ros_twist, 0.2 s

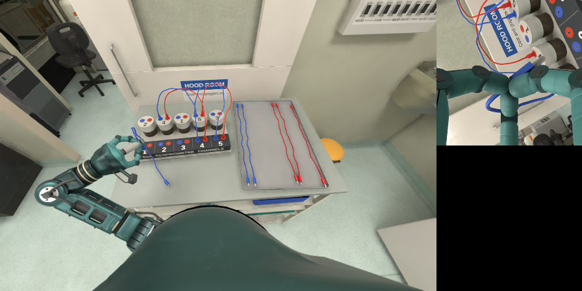R 474 208 1116, 77 -52 -38, 19 75 -64, 3, tips 0 -9 137, 8 5 131, -10 5 137. Base. Head -8 54. Camera 101 -10 1570, 58 -8 -81, -14 -99 0

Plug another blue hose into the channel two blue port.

twist: {linear: {x: 0.178, y: 0.009, z: -0.159}, angular: {x: 0.28, y: -0.09, z: 0.14}}
gripper: {position: 0.000}
thumb: {thumb_x: 0.000, thumb_y: 0.000, thumb_z: 0.000}
index: {index_x: 0.000, index_y: 0.000, index_z: 0.000}
middle: {middle_x: 0.000, middle_y: 0.000, middle_z: 0.000}
cmd_vel: {linear: {x: 0.000, y: 0.000}, angular: {z: 0.00}}
head: {pan: 0.00, tilt: 0.00}
